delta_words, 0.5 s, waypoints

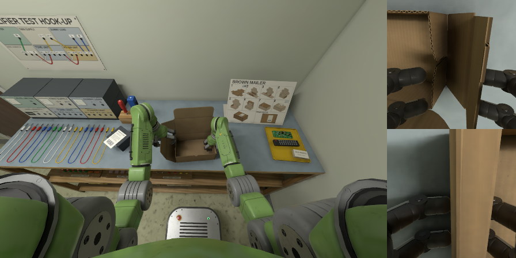R 125 779 403, -3 100 0, -99 -3 -10, 5, tips 20 -6 128, 18 15 128, -18 14 131, -18 -7 127. L -150 652 375, 24 97 2, -97 24 -10, 48, tips 18 32 131, 18 -32 131, -18 -32 131, -18 32 130. Base. Camera 779, 0 81 58, 100 0 0

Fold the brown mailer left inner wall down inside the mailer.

R down 2 tipaway 0 close 5t499512489i499486494m499476489r499525470 L right 91 up 17 away 9 tipaway 0 close 1t500499499i500500500m500501500r500500500 B500500500
